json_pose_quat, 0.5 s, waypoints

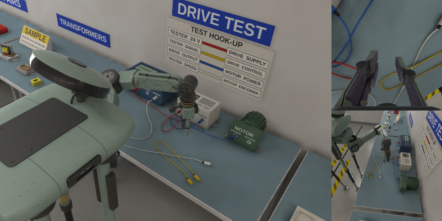R 628 -139 97, 4 -3 -100, -74 -67 0, 34. Base. Camera -371 -671 1053, 67 44 -60, 58 -81 5
{"arm": {"position": [0.628, -0.139, 0.097], "rotation": [0.008, 0.913, -0.406, 0.024], "gripper": 0.034}, "base": [0.000, 0.000, 0.000]}

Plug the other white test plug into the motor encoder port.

{"arm": {"position": [0.582, -0.267, 0.072], "rotation": [0.015, 0.827, -0.562, 0.022]}}
